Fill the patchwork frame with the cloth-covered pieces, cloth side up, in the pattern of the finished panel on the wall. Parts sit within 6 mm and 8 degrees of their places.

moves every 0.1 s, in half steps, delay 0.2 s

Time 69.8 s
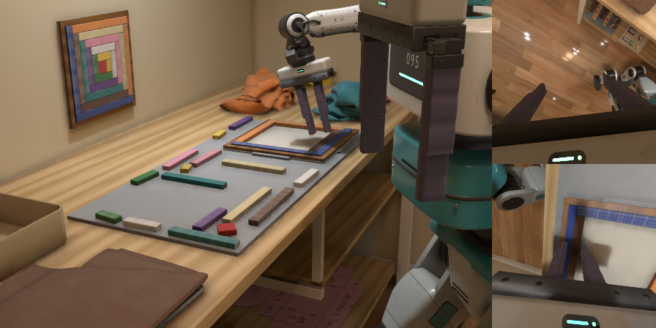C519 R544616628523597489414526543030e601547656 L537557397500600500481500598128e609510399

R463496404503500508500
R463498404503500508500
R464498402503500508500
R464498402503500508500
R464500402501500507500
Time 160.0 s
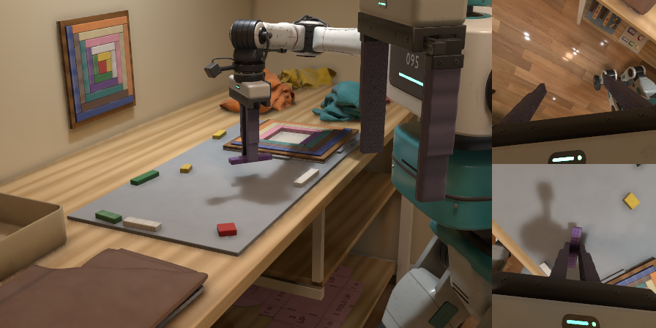C519 R502615581499600499469501595020e541559645 L537557397500600500481500598128e609510399

R534502595503536499500
R535502595500536500500
R535504597500536500500
R535504597501536498500e593488512
R535506595501534498500
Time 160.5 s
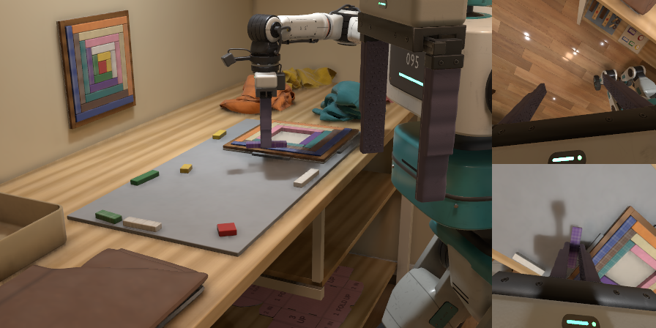C519 R512616608499600499503501600020e569554657 L537557397500600500481500598128e609510399

R534506595502534501500
R534508595502534501500
R528508579501530498500
R521506556501522498500
R511504529502510501500
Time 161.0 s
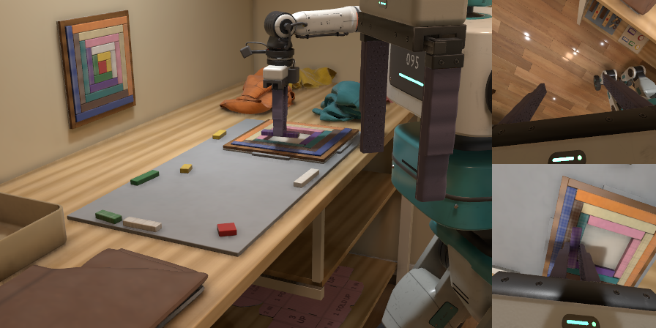C519 R521618634499600499536501593020e593550658 L537557397500600500481500598128e609510400

hold
R500500500
hold
hold
hold
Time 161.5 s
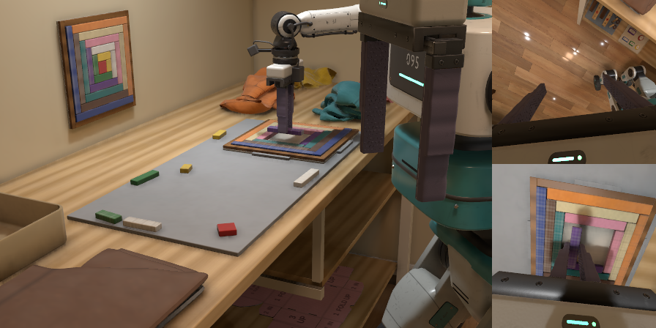C519 R524618642499600500545501589020e598549657 L537557397500600500481500598128e609510400

hold
R498500499
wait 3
R501512498496502489500
R503524499491502481500
R497520503493500486500
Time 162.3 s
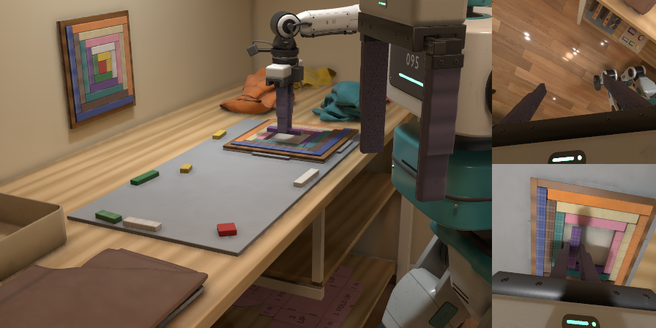C519 R524619642500600499545500589020e598549657 L537557397500600500481500598128e609510400

R491508505499500497500
R497510503507500510500
R500516500510500518510e537498495
R502514501505500513500e528502495
R503508499
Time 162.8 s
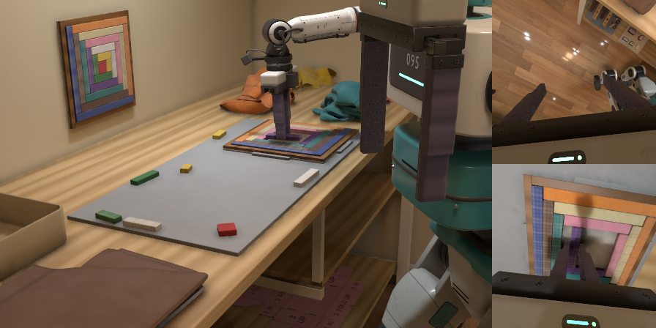C519 R523623643504600499545499589020e593549658 L537557396500600500481500598128e609510400

hold
hold
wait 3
R500498500494500504500
R500496500486500507500
R500496500482500510500
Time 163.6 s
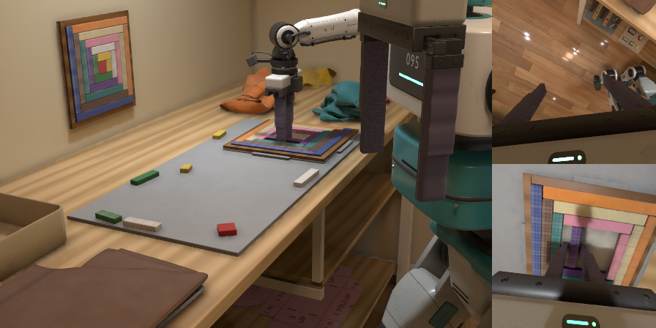C519 R523625642500600500545500589030e597549657 L537557397500600500481500598128e609510400

R500496500482500510500
R500496500482500510500
R498496499482500510500
R499496497483500508500
R498496495483500508500
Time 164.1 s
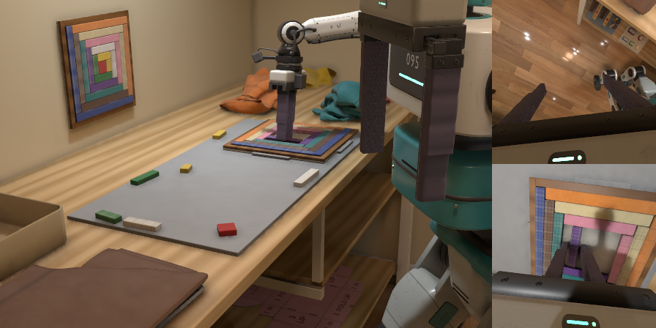C519 R524624642492598484545518588030e604550656 L537557397500600500481500598128e609510400

R491498485
R488500474
R488500474500500500500
R490500482
hold
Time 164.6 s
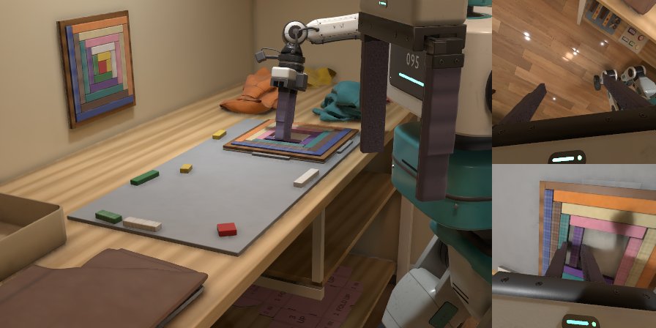C519 R522623639487596474543529585030e605551655 L537557397500600500481500598128e609510400

hold
R499500497
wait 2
R503498503
R505494509
R506480511e510506498
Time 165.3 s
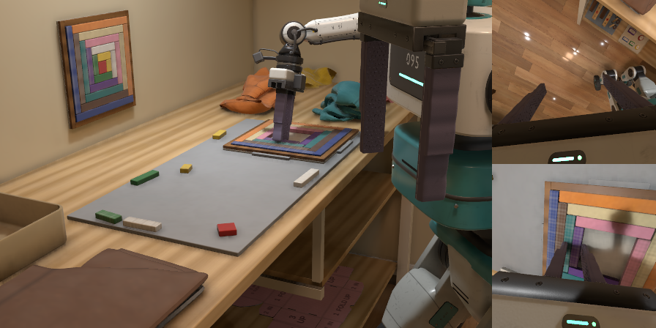C519 R521623637487596474543529585030e604550656 L537557397500600500481500598128e609510400

R505468509500498500500e507508499
R505472494501490498500
R506484477502482496500
R507490461503472493500
R506492452505466494500
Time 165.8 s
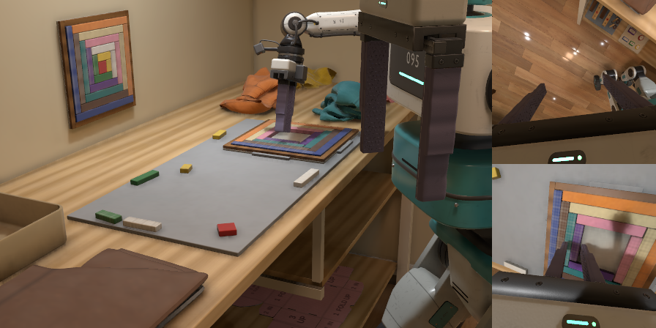C519 R522617637489596474539529587030e605551655 L537557397500600500481500598128e609510399

R507492451505464494500
R509494451505464494500
R509496451505464494500
R507496451505464494500
R508496449507464494500
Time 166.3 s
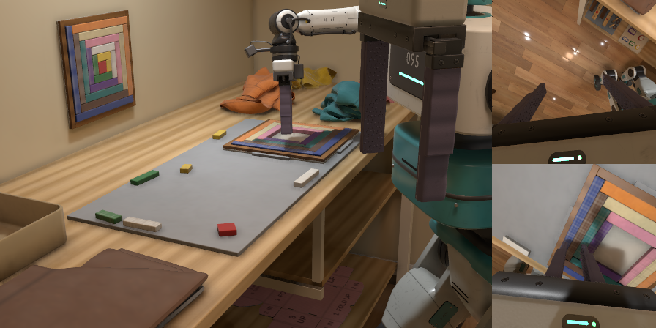C519 R524615624503597477510522597030e597551657 L537557397500600500481500598128e609510399

R508498449507464494500e447512504
R510498450507464494500e446512502
R509498451506464496500e443512500
R507500451506464496500
R507502451508464497500
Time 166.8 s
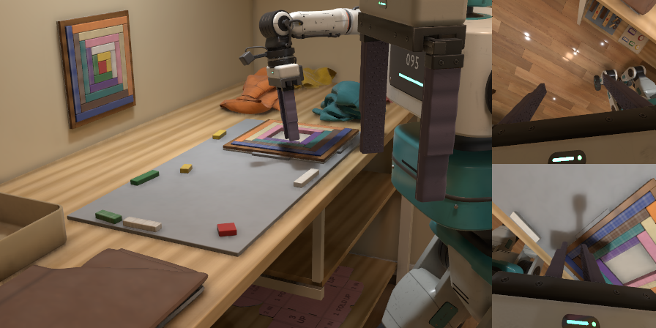C519 R527614610514598488477515596030e583552659 L537557397500600500481500598128e609510400

R510502450508464497500
R508502449507464499500
R507504451507464499500
R507504451509464500500
R508504449508464502500
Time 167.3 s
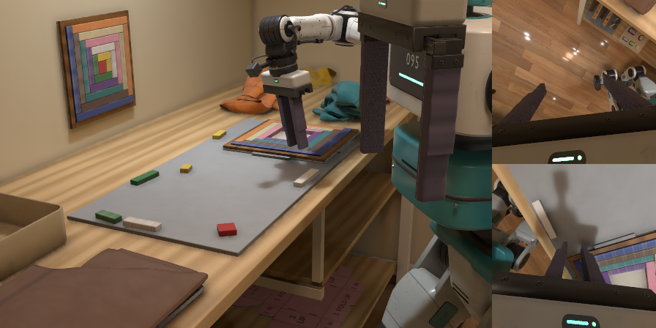C519 R529615597518598501445509583030e564555656 L537557397500600500481500598128e609510400

R508504449506464501500
R507506451506466501500
R508508453508466502500
R507508461506470501500
R505506469504478502500
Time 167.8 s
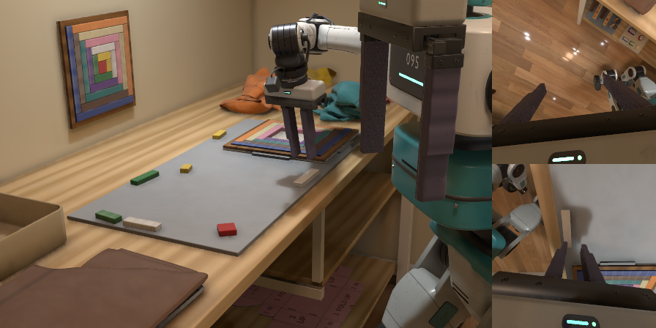C519 R531616583514598515420502560030e542558646 L537557397500600500481500598128e609510400

R503504484
R502502496500498500500
hold
R500500500
R498504499
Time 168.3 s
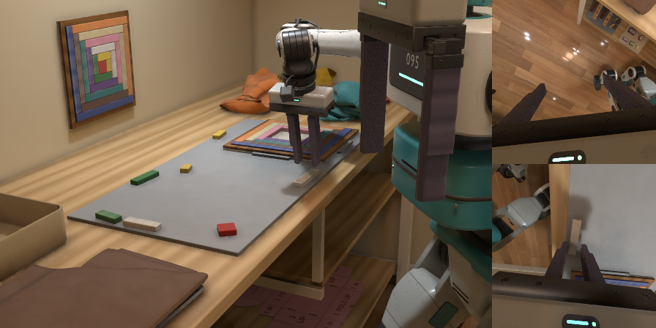C519 R532617577511597520413500549030e532560638 L537557397500600500481500598128e609510400

R499522497
R502540496500498500500
R501538498
R499526497
R500514500
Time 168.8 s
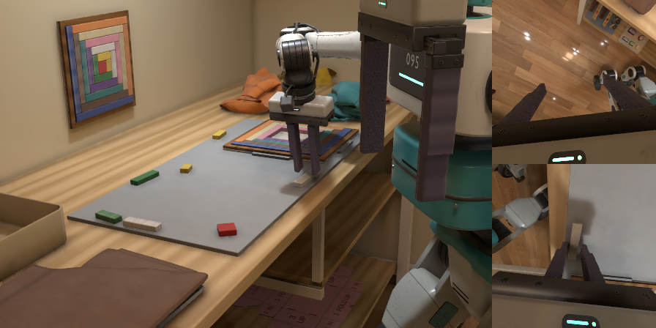C519 R532623577511597520412500548030e532563638 L537557397500600500481500598128e609510400

R500504500
hold
R500498500500500500484
hold
hold
hold
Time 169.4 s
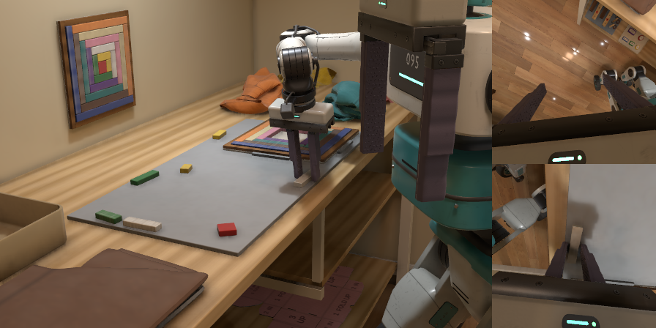C519 R532626577511597520412500548030e532564638 L537557397500600500481500598128e609510400

hold
hold
R498482499500500500491
R497464503
R492462523
R481470546
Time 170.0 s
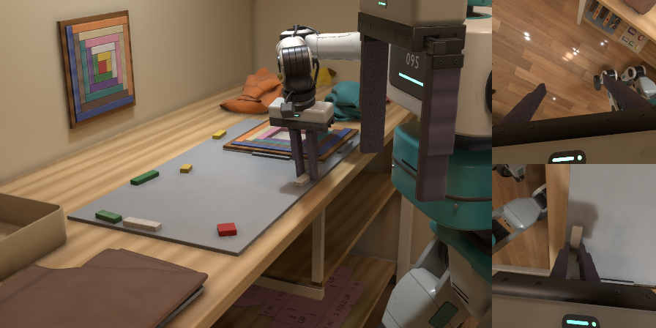C519 R532624577511597520412500548020e532563638 L537557397500600500481500598128e609510400

R470478570
R463482586
R463486595
R464492598
R467496600502498501500
